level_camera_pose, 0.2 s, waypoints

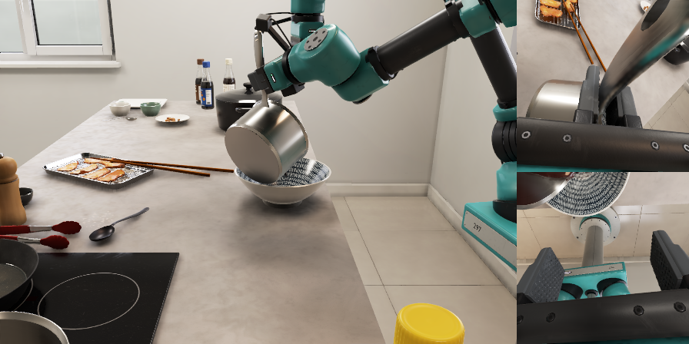R 106 147 1096, 0 100 0, -16 0 99, 94. L 2 153 996, -65 34 68, 63 -26 73, 12. Camera 445, 0 34 94, 100 0 0
R527537524500600500484500599094 L501538499435534568563474573012

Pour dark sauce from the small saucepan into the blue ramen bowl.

L501538500435533568564476573000
